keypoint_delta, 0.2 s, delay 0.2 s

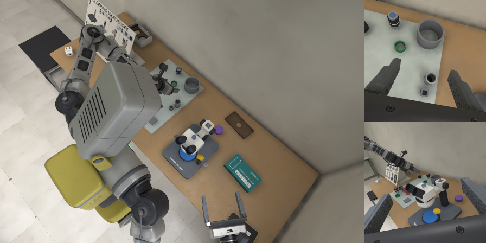R 191 810 98, -13 7 99, 99 1 12, 110. L 11 980 673, 47 74 48, 72 0 -69, 76. Base. Camera 1170, 6 90 43, 100 -7 0

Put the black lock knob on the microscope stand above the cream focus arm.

R500500500 L475536592502497504501497502 B500500500
